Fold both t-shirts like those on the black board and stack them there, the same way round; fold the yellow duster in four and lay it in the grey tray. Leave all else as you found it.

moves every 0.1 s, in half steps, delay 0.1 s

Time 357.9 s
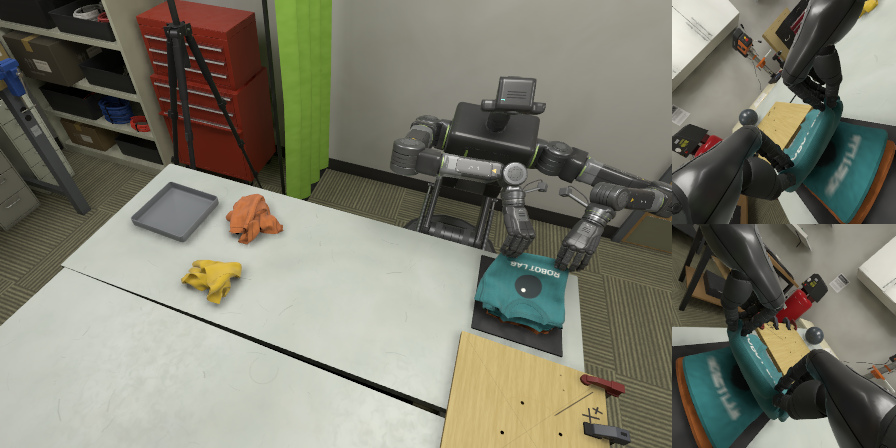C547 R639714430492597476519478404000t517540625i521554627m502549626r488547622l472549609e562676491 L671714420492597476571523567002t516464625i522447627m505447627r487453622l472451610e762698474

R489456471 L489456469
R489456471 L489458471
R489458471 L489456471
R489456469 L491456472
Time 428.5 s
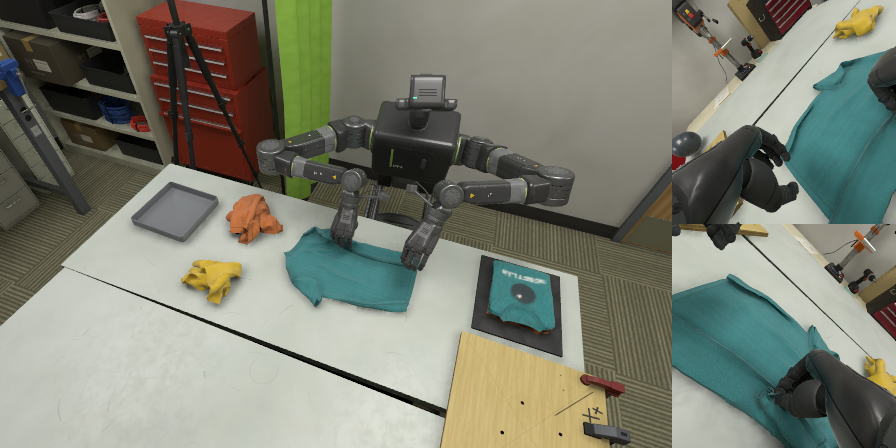C547 R520744461503600510471510405000t513542625i520553626m503551628r487547621l472549609e455698516 L566724430500600500563500577030t515476624i521431625m504431625r487430622l472428609e661674458

R484470493500516502500
R484472493500514502500
R484470493498514502500
R484472493498514500500
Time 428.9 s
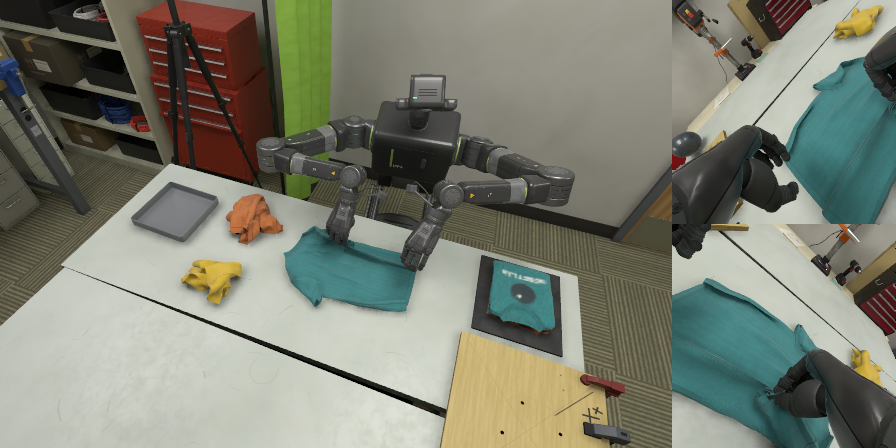C547 R517739459503600509461509408000t514542625i521553626m503551628r487547621l472549609e455695515 L566724430500600500563500577030t515476624i521431625m504431625r487430622l472428609e661674458

R490480498
R496490500500504500500
hold
hold
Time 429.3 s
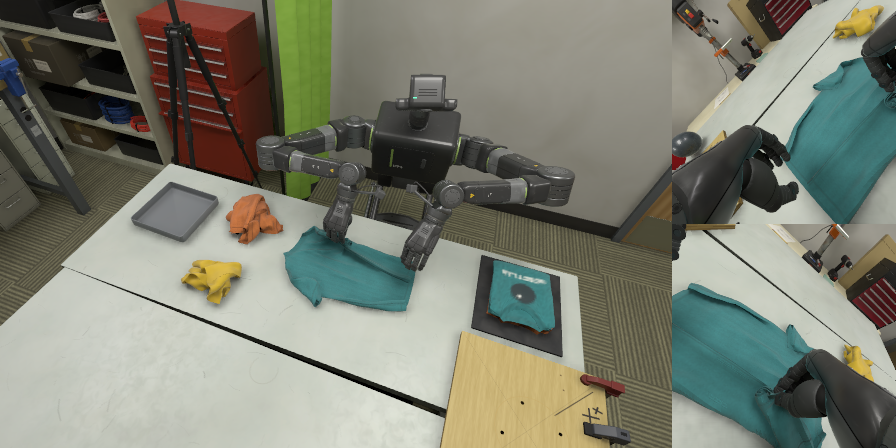C547 R515736458504600508456509411000t514542625i521553626m503551628r487547621l472549609e455694516 L566724430500600500563500577030t515476624i521431625m504431625r487430622l472428609e661674458

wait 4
R498506494502508498500
R495512486506518496500
R493516480508522496500
R493514480506522496500
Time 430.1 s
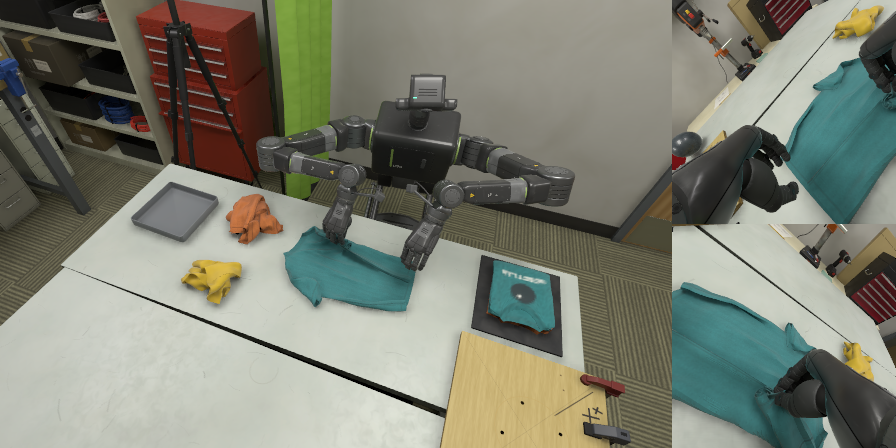C547 R514737457505599509452511413000t514542625i521553626m503551628r487547621l472549609e456695515 L566724430500600500563500577030t515476624i521431625m504431625r487430622l472428609e661674458

R493514480506522496500
R493516482506522496500
R495518486508520494500e511504487
R496520490508516492500
